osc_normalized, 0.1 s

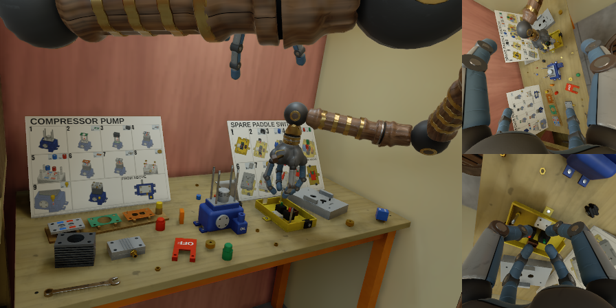R 638 -343 120, 1 0 -100, 85 -53 1, 42, tips 0 -31 178, 31 0 179, 1 31 178, -30 -1 178. L 546 -35 606, 27 -56 -78, -96 -24 -16, 195, tips 0 110 179, 110 0 179, 0 -110 179, -110 0 179. Camera -85 634 601, 69 -66 -29, -66 -74 11

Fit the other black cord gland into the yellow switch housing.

[0.130, 0.067, -0.007, -0.003, 0.001, 0.134, 0.56, 0.000, 0.000, 0.000, 0.007, -0.003, 0.003, 0.000, 0.000, 0.000, 0.000, 0.000, 0.000, 0.000, 0.000, 0.000, 0.000, 0.000, 0.000, -1.00, 0.000, 0.000, 0.000, 0.000, 0.000, 0.000, 0.000, 0.000, 0.000, 0.000, 0.000, 0.000]
